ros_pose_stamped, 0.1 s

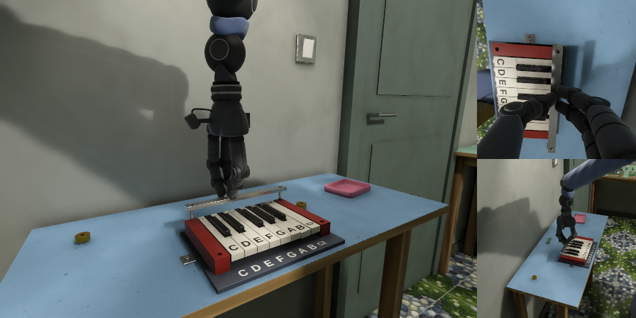R 463 -710 888, -1 0 -100, 16 -99 0, 0, tips 0 -11 176, 15 8 178, -15 8 178. Base. Camera 608 -241 1047, -33 -92 -20, -94 34 -1
pose: {position: {x: 0.4633, y: -0.7104, z: 0.8881}, orientation: {x: 0.997, y: 0.082, z: -0.005, w: 0.001}}
gripper: {position: 0.0000}
thumb: {thumb_x: 0.0000, thumb_y: -0.0106, thumb_z: 0.1764}
index: {index_x: 0.0152, index_y: 0.0080, index_z: 0.1782}
middle: {middle_x: -0.0152, middle_y: 0.0078, middle_z: 0.1785}
base: {forward: 0.0000, left: 0.0000, turn_left: 0.000}

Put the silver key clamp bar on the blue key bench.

pose: {position: {x: 0.4639, y: -0.7104, z: 0.8934}, orientation: {x: 0.997, y: 0.082, z: -0.006, w: 0.000}}
thumb: {thumb_x: 0.0000, thumb_y: 0.0084, thumb_z: 0.1674}
index: {index_x: 0.0152, index_y: -0.0061, index_z: 0.1712}
middle: {middle_x: -0.0152, middle_y: -0.0072, middle_z: 0.1715}
base: {forward: 0.0001, left: 0.0000, turn_left: 0.000}
